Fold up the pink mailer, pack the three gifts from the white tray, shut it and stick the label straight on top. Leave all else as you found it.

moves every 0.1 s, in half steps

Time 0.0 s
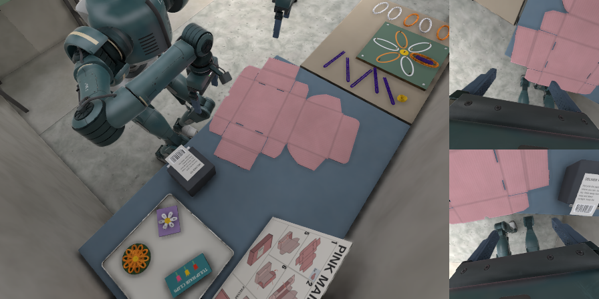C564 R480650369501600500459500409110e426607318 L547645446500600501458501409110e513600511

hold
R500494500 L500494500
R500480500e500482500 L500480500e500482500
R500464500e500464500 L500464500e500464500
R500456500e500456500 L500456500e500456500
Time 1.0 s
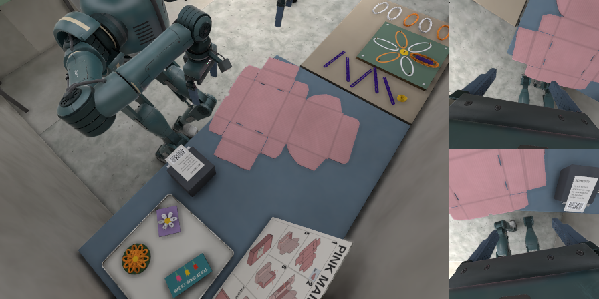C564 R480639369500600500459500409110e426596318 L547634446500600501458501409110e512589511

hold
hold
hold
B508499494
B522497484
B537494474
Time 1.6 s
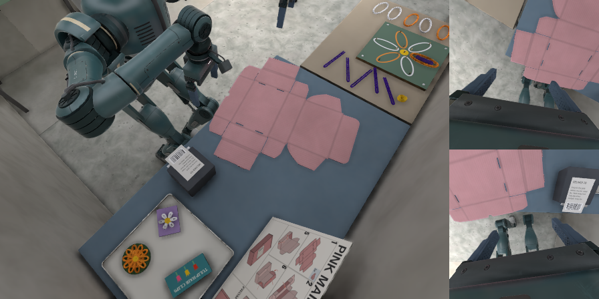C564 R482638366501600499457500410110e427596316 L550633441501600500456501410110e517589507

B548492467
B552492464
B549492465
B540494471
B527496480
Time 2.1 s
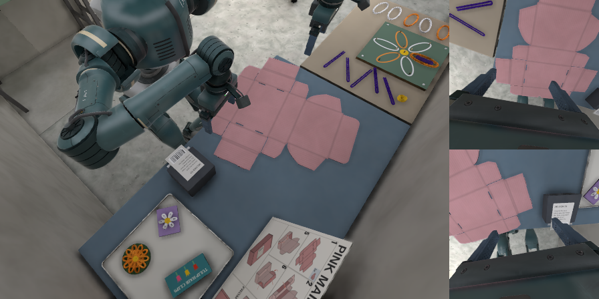C564 R493639342500600500446500416110e431596300 L570634408500600501445501416110e545589478

B511498491
hold
hold
hold
hold
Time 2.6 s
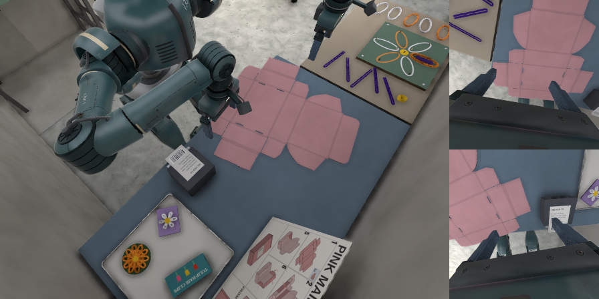C564 R493639339501600500445500417110e431596298 L572633404501600501444501417110e548589474

hold
hold
R531532498502494500460 L504538513498502502460
R561564496504486499460 L507576525498502502460
R575580498504484499460 L512594532498502502460
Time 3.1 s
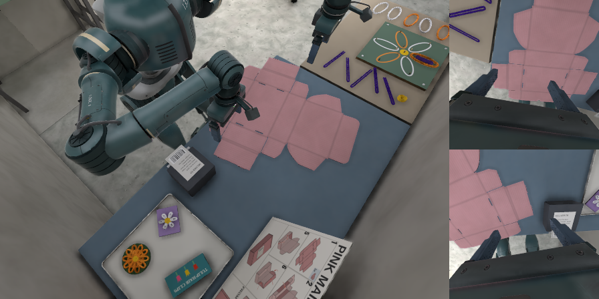C564 R500646339501600501449502414100e436599298 L572642407500600500443500418100e549593478

R573578497502484498460 L510590532496504501460
R571576495502484498460 L508588531496504503460e502538534
R573576495504484497460 L508590531496502503460e500534528
R573578495504484497468 L508590529496502501467e498534530
R573578495502482496500 L508590529496504501500e499536526
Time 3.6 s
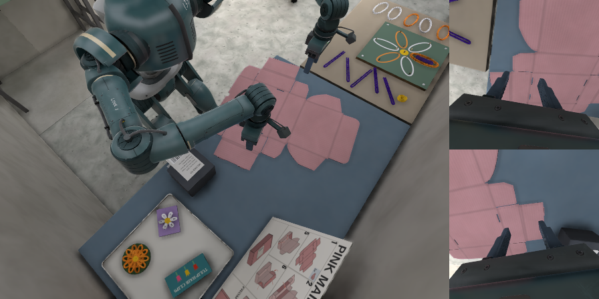C564 R520667338501600505462505408055e451610303 L575666415497600496441495420055e549603487

R571578497502482496500 L508588529498504502500e500536518
R565582498504486499500 L505590525498502504500e500536512
R542590499502490498500 L502592516498502502500e501534504
R522594503 L499588510e502530498
R508566503 L496560503
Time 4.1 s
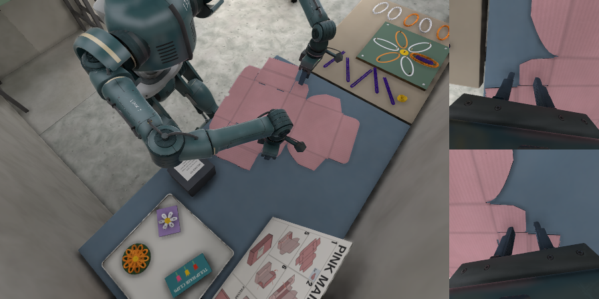C564 R533690337501600507473507404041e462623311 L576691421495600494439493421040e550613489

R502532500 L498530500
R500518500 L500516500
R500518500 L500514500
L500516500
hold
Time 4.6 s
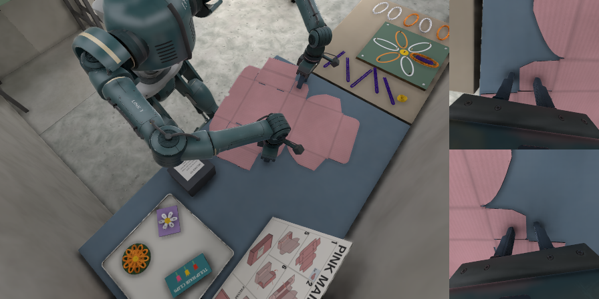C564 R534694338503600506473507404040e462625312 L575695421496600494439493421040e550614488

R500518500
hold
R500516500502500502500 L500514502500500502500
R496510499492500503500 L495510505509500495500
R494502501481500506500 L493504509518500488500
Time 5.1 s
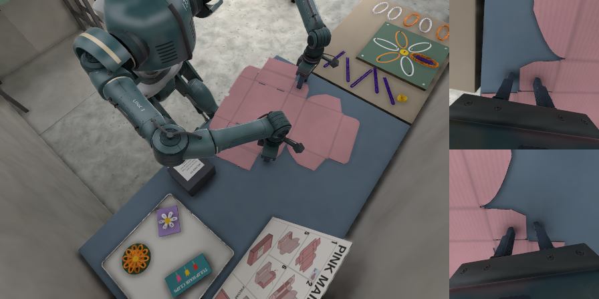C564 R534693338501600501473501404041e463624312 L575695421500600499439499421040e550614488

R494498501473500509500 L491498509524500485500
R497496496470500510500 L496496503524500483500
R505498474481500508500 L508498481518500488500
R519502450 L520502456
R536504442 L535504444e510502435
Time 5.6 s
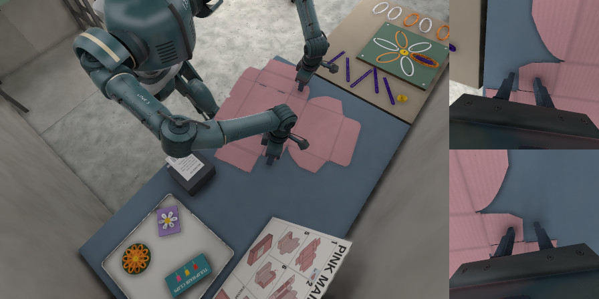C564 R536692332496599485473485405041e468621317 L577693416509599512439516422040e552612478

R542506453500500500500 L543504451498500502500e507504444
R527508475510500497500 L527506475489500507500e502506484
R505510495523500493500 L507510495480500514500
R498512500529500492500 L500510502476498517500
R498512502527500491500 L500512502476498517500
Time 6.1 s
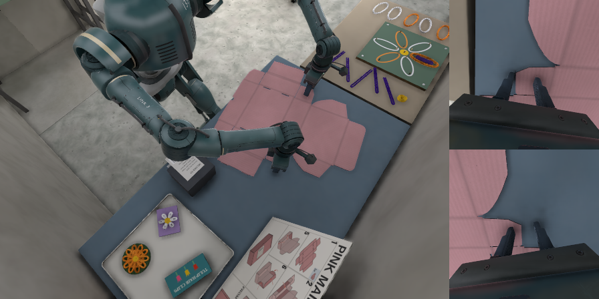C564 R540693327501600503473503404041e467624316 L582695411499600498439497421040e553614475

R498510500517500496500 L502510502485500510500
hold
hold
R498494504 L500494502
R495480507500502500500 L497482506
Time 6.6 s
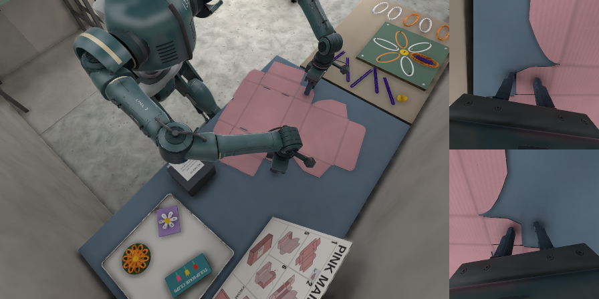C564 R540693327502600507473507404041e465625315 L582694411496600494439492421040e552616478

R488476517 L492478513500502500500
R479486524500502500500 L487486523
R481510520 L490508519
R490524513 L495524511
R495520507 L497520506
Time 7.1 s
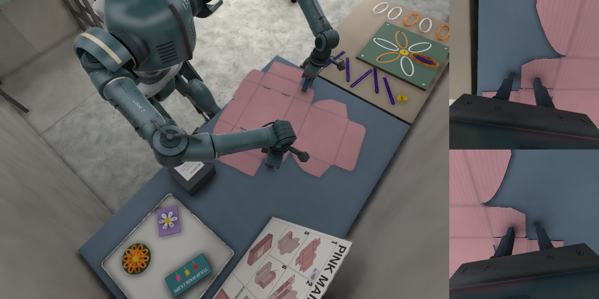C564 R536693332502600507472507404041e463625312 L579694415496600494438492422040e551615483

hold
hold
hold
R505500509 L493500491
R508498517 L488498482
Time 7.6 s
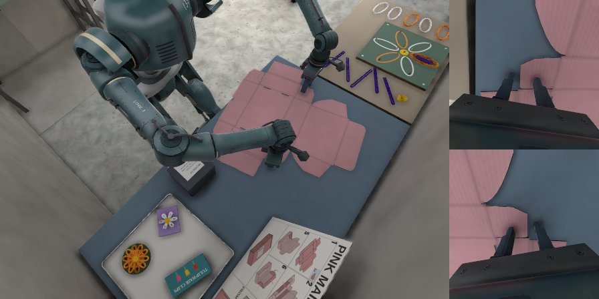C564 R537693333502600507472507404041e463625312 L578694414496600494438492422040e551616483

R508500517 L488500480
R507502511 L494502487
R505502507 L497502494
R503500506 L497498494
R503496508500500498500 L497494494498502500500
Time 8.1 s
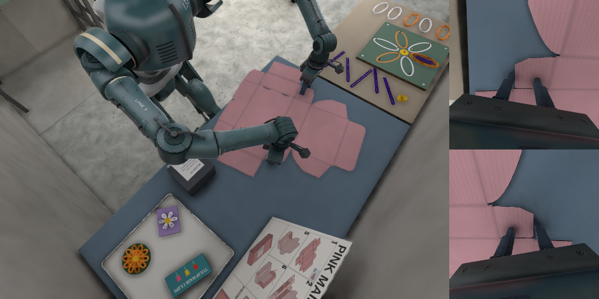C564 R538693335502600506472507404041e465625314 L577694412496600495439493421041e552616481

R503490506501500494500 L497490494494502497500
R503488506498502484500 L497490494487498488500
R505490509493506473500 L497490494482492480500e492490533
R507490511495516477500 L497490492486482482500e492490527
R509488511498526486500e493484493 L498488486491474489500e495492511
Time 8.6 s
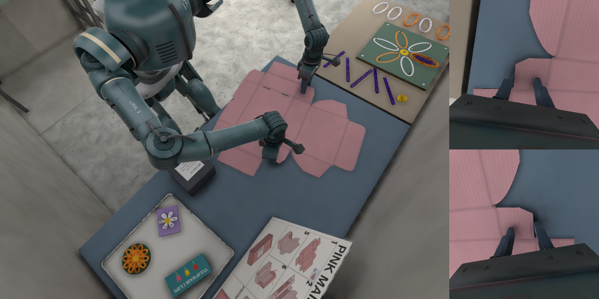C564 R538691335517599500463507407041e460623310 L577692412510599486446494416041e550614487

R511488511501530494500e506486503 L498490484495472495500e501494496
R512486514501526496500 L496486483496474499500e504494488
R512482518502514498500 L492480481496484501500e501490494
R511476522 L489476478
R513474528 L485472474498502504500
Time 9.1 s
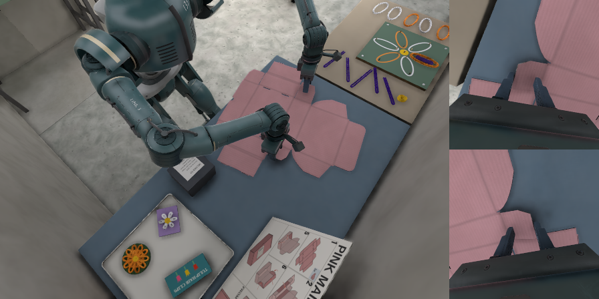C564 R540686336517598496449505414041e461620310 L577687410514598488459494409041e550612486

R516470534506498501500 L482470469497502506500
R517474537508496503500 L482474465499504510500
R516474530507496507500 L485474472501504510500
R516476532507492509500 L484476470503508510500
R516480532509492509500 L482482467502508512500
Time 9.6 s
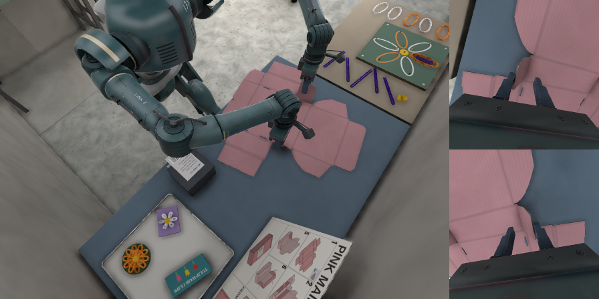C564 R544679345512599502453507412041e467617316 L573680401505599489455492411040e552609479

R517486537519494507500 L481488463495506520500
R519494539530496504500 L479492459487504527500
R521502539531498496500 L479500461479502522500
R521508539526500489500 L481508463476502515500
R517512537524500487500 L482512465474500513500e501522506
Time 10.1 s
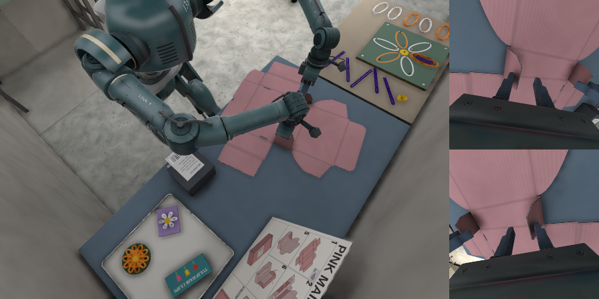C564 R549678356514596526456529415041e470622319 L567680391486596474456471415040e553613476

R516518532524500487500 L484516466474500513500e501522508
R515522528524500487500 L486522470476500511500e499524506
R513526524522500489500 L489528476478500511500
R510524519519500490500 L492526483481500510500
R508524513517500492500 L494524487483500508500
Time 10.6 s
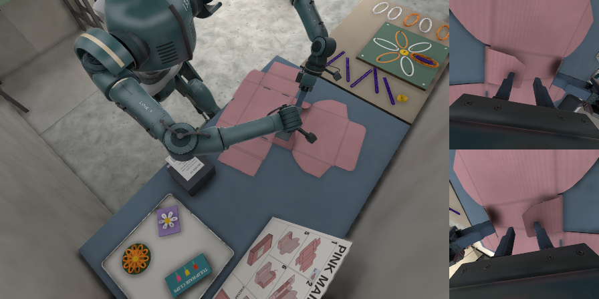C564 R553684362523587545460550423041e468631318 L564686384477586455460450423040e552620478

R505522509 L495520491
R503518506502500498500 L497516494
R502510502 L498510498
hold
R500502500
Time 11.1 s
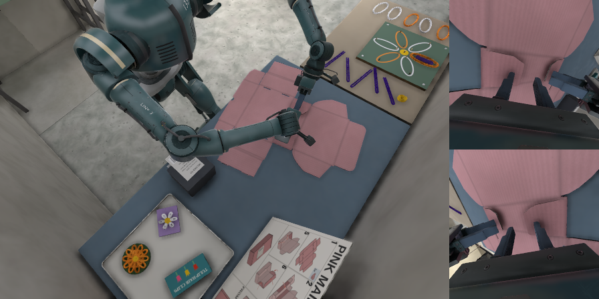C564 R553687363524585547461553424040e467634319 L563688383476585453460447425040e552623478

hold
hold
hold
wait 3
R497488494496500503500 L503490504504500499500
R496476487489500507500 L507476509511500495500
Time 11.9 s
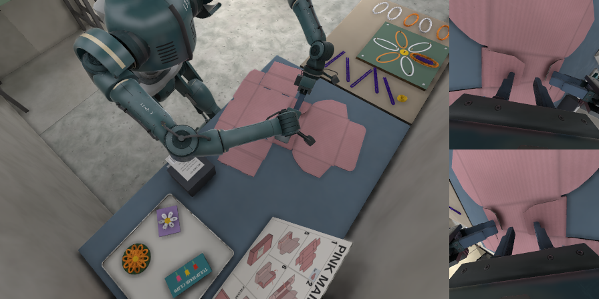C564 R553687363523586546461551424040e468634319 L564688384476586454460448424040e552622478

R492468481479500509500 L510468515522500489500
R487466474472500515500 L511466524530500486500
R483470463468500516500 L518470535532500484500
R477478457467500518500 L523478543532500484500
R474490450470500516500 L526492550530500484500e499464494
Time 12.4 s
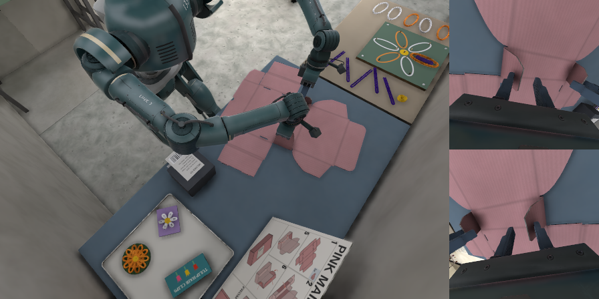C564 R549679354511597522455525414041e471622320 L568680392488597478455475414040e553613474

R468500452472500515500 L519500555528500485500e498470502
R442500480483504510500 L481500556517496490500
R417496516494508503500 L442498559508492497500
R404496526498510502500 L423496565502490500500
R402498526500510502500 L423498567502490500500
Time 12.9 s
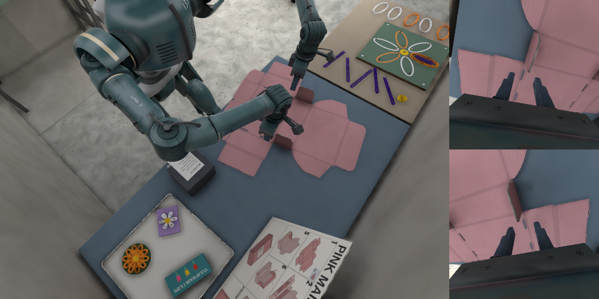C564 R532678352505600508450509414041e463617312 L560679408496600491458490410040e551608485

R401502520500510502500 L428504571502490500500
R398506513500510502500 L434508576502490500500e470504575
R398508509500510502500 L436510578502490500500e464506576
R398510509500510502500e440494466 L436510576502490500500e460512576
R400512509500510502500 L436514576502490500500e454518575
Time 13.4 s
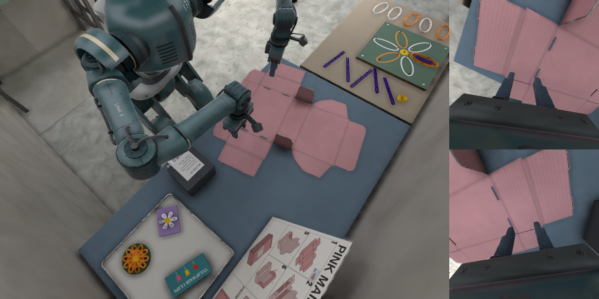C564 R504680355505600506442508419041e447616301 L542681428498600492467492406040e542610506

R406520510500510502500 L440522573502492500500
R433550507 L457550551502494500500
R463572503 L478572527
R486560502 L493560511
R498530502 L498532502
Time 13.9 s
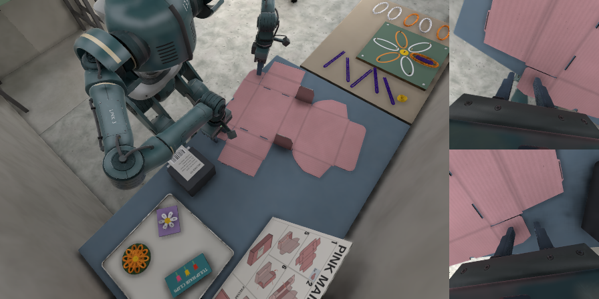C564 R489692356504600506438507422041e439622297 L532694440498600492472492404040e535616515

R502514500 L500514500
R500510500 L500510500
R500506500
hold
L500510500
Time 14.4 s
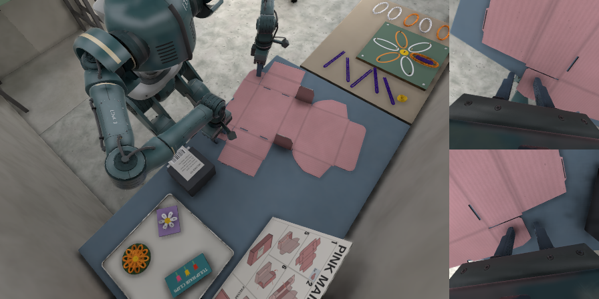C564 R489694357505600505438507422040e439623298 L532694440499600493472493404040e536616515

hold
L500510498
R505502509502502500500 L497504492
R510500515 L492500483
R512500518 L492500481
R508502513 L494502483
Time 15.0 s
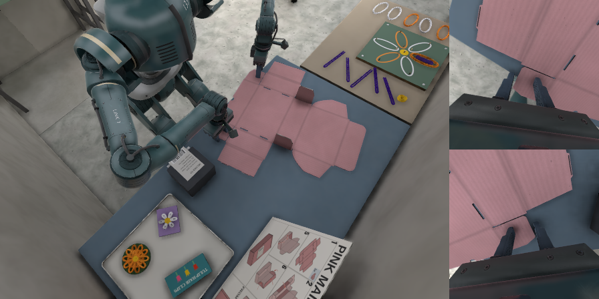C564 R491694359504600505438507422040e442623299 L531694437499600493472493404040e538616512

R505502509 L495502489
R503500506 L497500492
R503496506 L497496492498502504500
R503492506506498503500 L497492494499502508500
R503488506513496512500 L497488494502502516500
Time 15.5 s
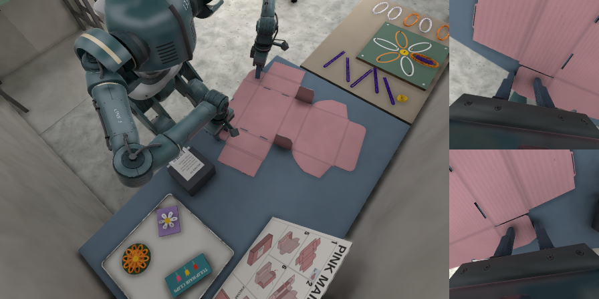C564 R491693359503600506438506422041e443623299 L530694436497600495471494405041e539616511

R505488507518494518500 L495488491505506525500
R505490511516482516500 L493488491503518523500
R502490514511472509500 L491488489500528514500e513490479
R502488518508470503500 L489488489499530508500e513490479
R504486519506474501500 L488486486498526504500e510492483
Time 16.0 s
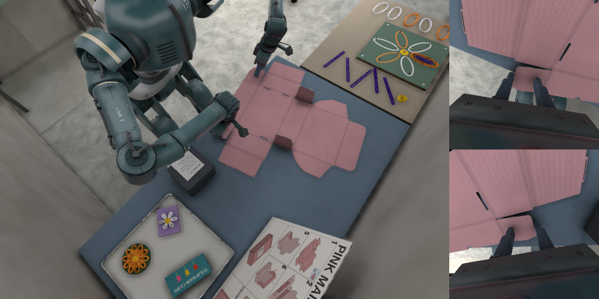C564 R491690360488598513452506412042e446623300 L529691436482598502455494411041e542614506

R508480519504484499500 L488480482496516501500e508490487
R511474524 L489474478
R515472528505498495500 L485472474494502501500
R516474530505500493500 L484474470492500499500
R516474530501502492500 L486474470492498497500
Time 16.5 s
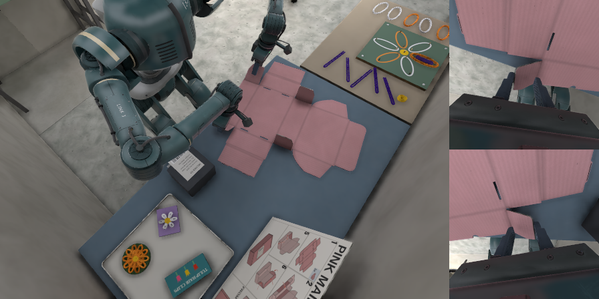C564 R493684365488598512458506410041e450619302 L527685432484599503449494414040e544611503

R515472528499504490500 L486472470493496495500
R516476530498506488500 L486476470493494491500
R518482533498508488500 L484482468491492491500
R522488535505506480500 L483486463481492493500
R521492539513504473500 L481492459470496496500
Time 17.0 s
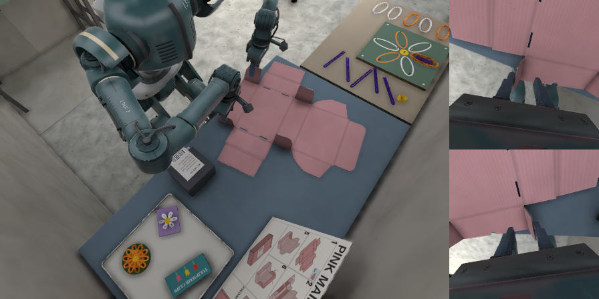C564 R497678373501599512454511412041e454617305 L523679423490599492454489412040e545609499

R519498539521502476500e487512492 L479500461469498504500
R519506539524502483500 L481506461472500511500e494510515
R520514535526500487500 L482512465474500513500
R518516533526500487500 L484516466474500511500
R515522528524500489500 L485524472478500511500
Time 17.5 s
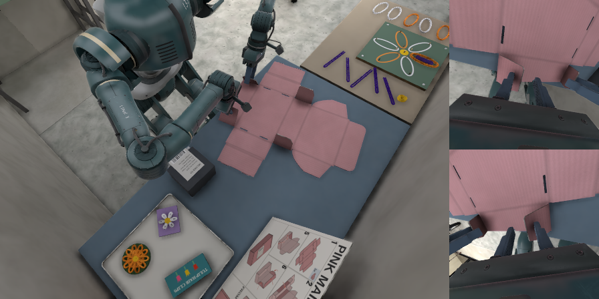C564 R503680383517593533457537418041e451623303 L517681413483593467457463418040e544613503

R511526524520500488500 L489526476478500511500
R510526519517500490500 L490526481481500510500
R506524515517500492500 L494524487485500508500
R505522509511500495500 L497520492491500505500
R503518504 L499518496
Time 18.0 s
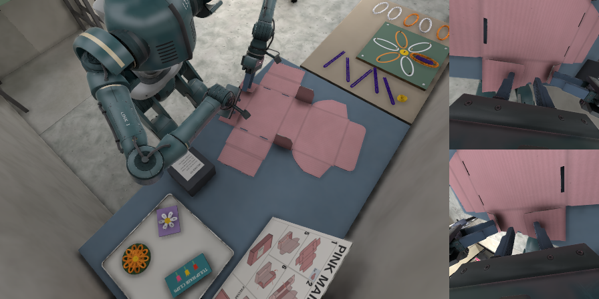C564 R505687388524585547461553425040e446632302 L515687409476585454460448425040e543618504

R502510502 L498512498
hold
hold
R497488496496500503500 L501488504504500499500
R495476489489500507500 L505474509511500495500
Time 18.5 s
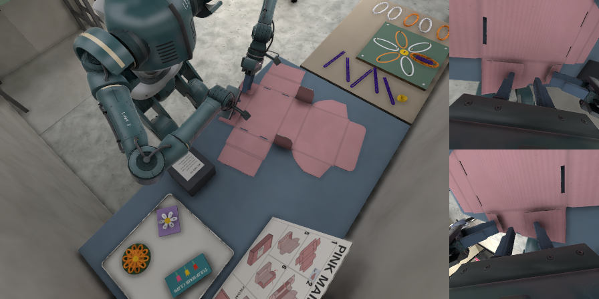C564 R505687388524586546460551424040e447632303 L515688409476586454460449424040e543618504

R490468481479500509500 L510466517522500489500
R487466474470500514500 L513466526528500485500
R482470465467500518500 L518472535532500484500
R477480457467500518500 L523480543532500484500e507468479
R474492448470500516500 L524490549530500484500
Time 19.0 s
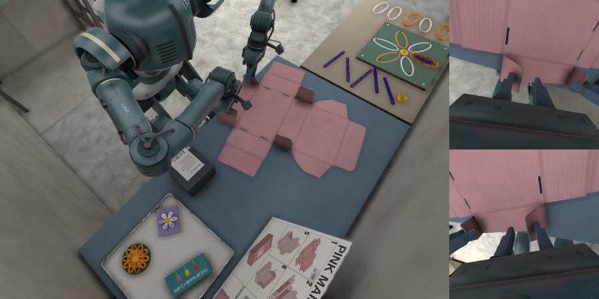C564 R501679380512597522455525414041e454619305 L519680417488597478455475414040e545611500

R479500445472498515500 L530500548528500485500
R515500445483496510500 L554500519517504490500
R554498444494492503500 L578498488506508497500
R561498433498490500500 L590498487502510500500
R546500423498490500500 L588498505502510500500
